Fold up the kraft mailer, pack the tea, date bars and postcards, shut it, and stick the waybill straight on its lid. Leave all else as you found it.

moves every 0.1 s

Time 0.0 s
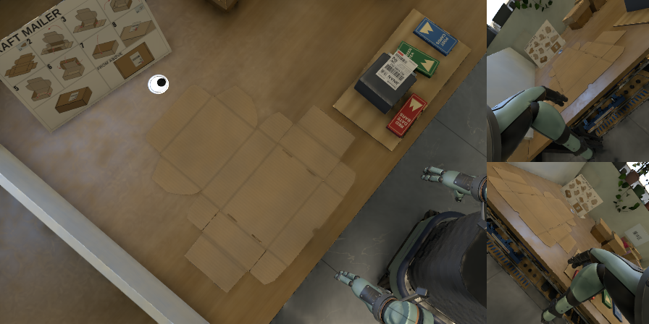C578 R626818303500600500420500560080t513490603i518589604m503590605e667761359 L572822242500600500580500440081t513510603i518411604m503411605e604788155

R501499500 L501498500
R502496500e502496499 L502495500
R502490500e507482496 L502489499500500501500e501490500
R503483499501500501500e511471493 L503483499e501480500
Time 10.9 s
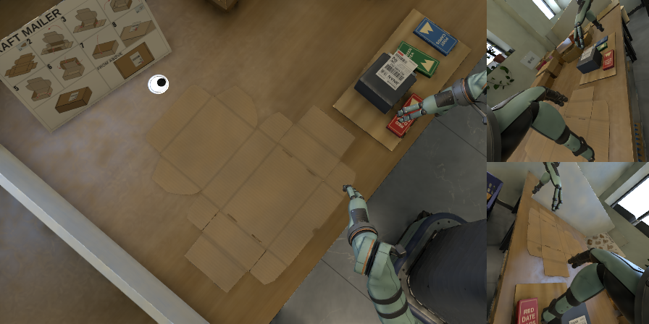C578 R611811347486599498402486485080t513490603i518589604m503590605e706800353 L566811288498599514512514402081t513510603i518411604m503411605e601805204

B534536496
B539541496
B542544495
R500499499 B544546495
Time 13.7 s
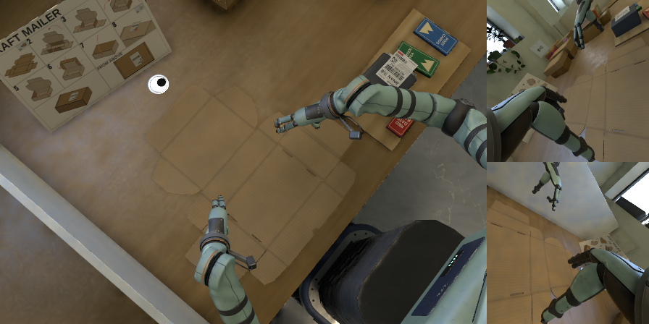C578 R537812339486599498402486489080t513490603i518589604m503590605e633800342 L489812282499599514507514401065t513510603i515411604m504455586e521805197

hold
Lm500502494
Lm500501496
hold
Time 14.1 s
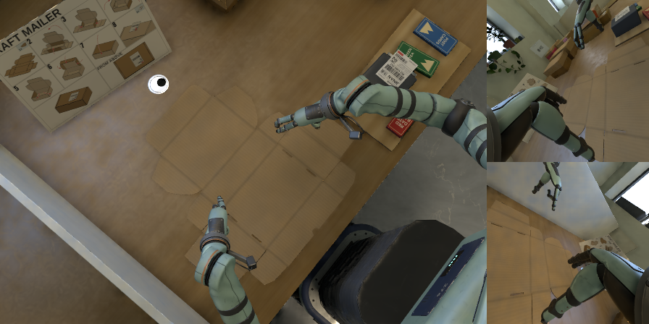C578 R537812339486599498402486489080t513490603i518589604m503590605e633800342 L489812282499599514507514401060t513511603i513412604m505463565e521805197

Ri499500500m500490501
Ri497500500m500463490
Ri496500500m501451470
Ri496500500m502463462
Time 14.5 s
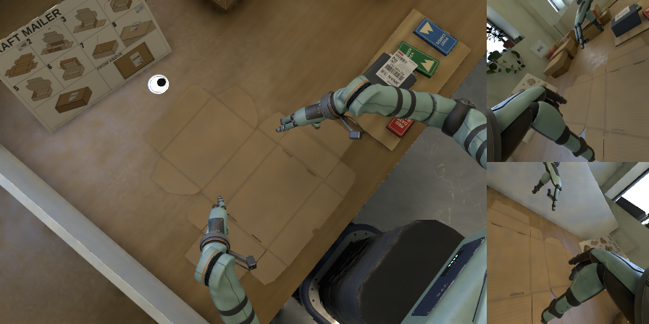C578 R537812339486599498402486489069t513490603i515589604m504553595e633800342 L489812282499599514507514401060t513511603i513412604m505464563e521805197

Rm501483471
hold
Rm500498494
Rm500500496
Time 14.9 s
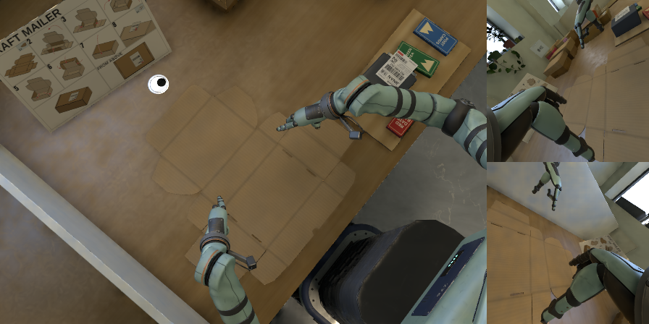C578 R537812339486599498402486489060t513489603i513588604m505536565e633800342 L489812282499599514507514401060t513511603i513412604m505464563e521805197

R500499501t500501500i500498500 L499499500t500499500i500502500
R497500504t500506502i500493502m500500498 L496500502t500494502i500507502m500500499
R496501506t500504501i500498501 L494501504t500496501i500502500m501500500
R496502507 L493502504
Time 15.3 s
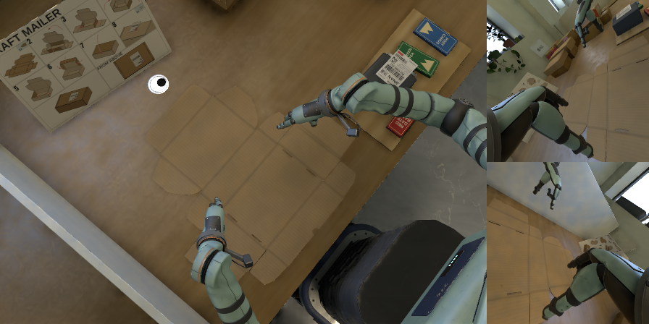C578 R535813342486599498402486489053t513494604i513582606m505536562e632799342 L487813284499599514507514401052t513506604i513419606m505464562e520805198

R495502507t500502500i500502499 L493503504t500498500i500498499
R495503506t500509502i500494501 L493503504t500491502i500504501m500500499
R496504506t500502500i500501499 L493503503t500498500i500497499m499500500
R497505507t500503498i500501498 L493504503t500497498i500499498
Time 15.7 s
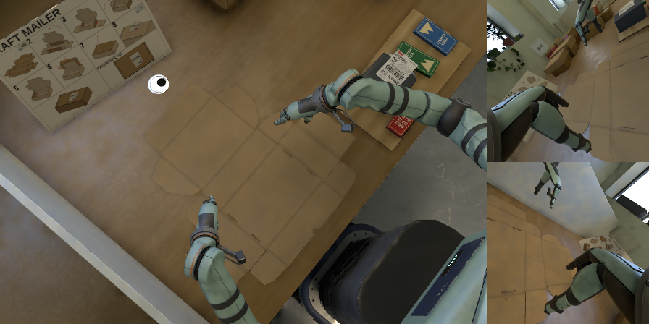C578 R533815345486599498402486489046t513499605i513578607m505536562e630799342 L483815285499599514507514401047t513502605i513421607m505464562e520804200

R496506508t500501496 L493506503t500499496
R496507508t500503495 L493507503t500497495i500500498
R496508507t500504494i500497494 L492508503t500496494i500503494
R497510507t500503495i500496494 L492510502t500497495i500504494
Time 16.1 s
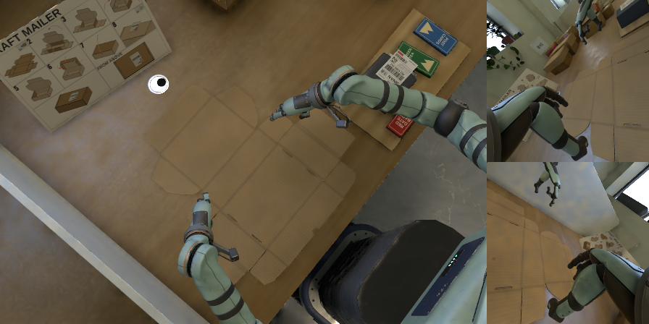C578 R531819348486599498402486489041t513503599i513577602m505536562e629799341 L479819287499599514507514401041t513497599i513424602m505464562e520804202

R497511508t500504494i500497494 L492511502t500496494i500503494
R497513508i499497494 L492513502i499503494
R497516508t499504494i499496494 L491516502t500496495i500504494
R498520509i500496494 L491520501i500504494
